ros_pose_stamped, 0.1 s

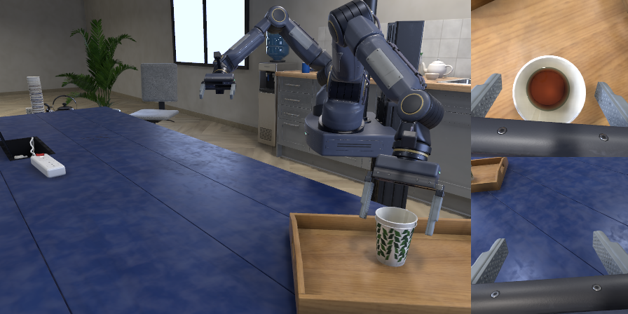R 512 148 997, -3 91 -42, 100 3 0, 100. L 43 806 845, 21 38 -90, 88 -48 0, 110. Camera 261 1496 1172, 13 -95 -29, -99 -13 -1
right_pose: {position: {x: 0.5116, y: 0.1476, z: 0.9969}, orientation: {x: -0.587, y: -0.606, z: -0.373, w: 0.387}}
right_gripper: {position: 0.1002}
left_pose: {position: {x: 0.0426, y: 0.8064, z: 0.8453}, orientation: {x: -0.838, y: -0.499, z: -0.191, w: 0.111}}
left_gripper: {position: 0.1100}

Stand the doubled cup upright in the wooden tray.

right_pose: {position: {x: 0.5116, y: 0.1476, z: 0.9969}, orientation: {x: -0.587, y: -0.606, z: -0.373, w: 0.386}}
left_pose: {position: {x: 0.0394, y: 0.8017, z: 0.8566}, orientation: {x: -0.838, y: -0.499, z: -0.192, w: 0.112}}
